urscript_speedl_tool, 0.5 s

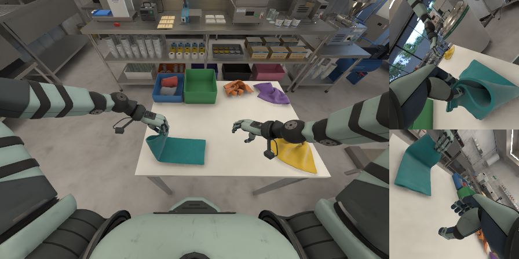R 195 475 287, -12 98 13, -70 -18 69, 51, tips 13 7 104, 18 70 105, 3 71 105, -11 71 102. L -136 475 303, 20 98 -3, -98 20 8, 2, tips 13 -29 105, 19 -43 106, 4 -44 106, -10 -39 103. Base. Head 0 56. Camera 1410, 0 83 56, 100 0 0

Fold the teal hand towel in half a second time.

speedl(in_tool([-0.001, -0.001, 0.000, 0.00, 0.00, 0.00]), a=5) # right
rq_move(95) # right
set_thumb([0.000, 0.000, 0.000]) # right
set_index([0.000, 0.000, 0.000]) # right
set_middle([0.000, 0.000, 0.000]) # right
set_ring([0.000, 0.000, 0.000]) # right
speedl(in_tool([0.000, -0.117, 0.053, -0.46, -0.01, -0.01]), a=5) # left
rq_move(255) # left
set_thumb([0.000, 0.000, 0.000]) # left
set_index([0.000, 0.000, 0.000]) # left
set_middle([0.000, 0.000, 0.000]) # left
set_ring([0.000, 0.000, 0.000]) # left
set_base([0.000, 0.000, 0.000])
set_head([0.00, 0.00])
